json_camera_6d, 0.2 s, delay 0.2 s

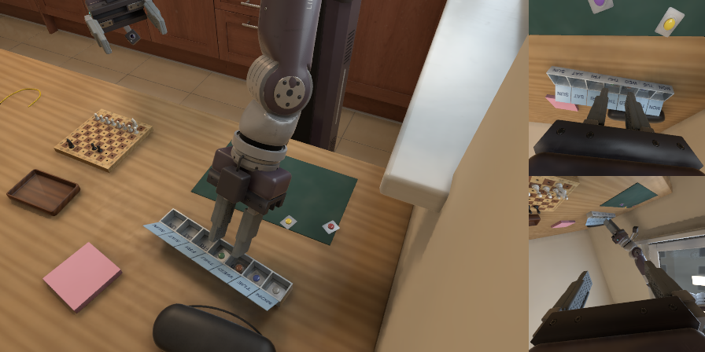R -234 -254 683, 51 68 -53, 86 -43 27, 94. L -48 88 535, -29 88 38, 80 44 -40, 32. Camera 500, 0 -67 -74
{"right": {"position": [-0.234, -0.254, 0.683], "rotation": [0.043, 0.593, 0.804, 0.858, -0.434, 0.275], "gripper": 0.094}, "left": {"position": [-0.048, 0.088, 0.535], "rotation": [0.519, -0.186, 0.834, 0.803, 0.440, -0.402], "gripper": 0.032}}

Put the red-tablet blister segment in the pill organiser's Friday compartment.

{"right": {"position": [-0.234, -0.255, 0.683], "rotation": [0.042, 0.593, 0.804, 0.858, -0.433, 0.275], "gripper": 0.094}, "left": {"position": [0.029, 0.063, 0.545], "rotation": [0.399, -0.267, 0.877, 0.892, 0.334, -0.304], "gripper": 0.032}}
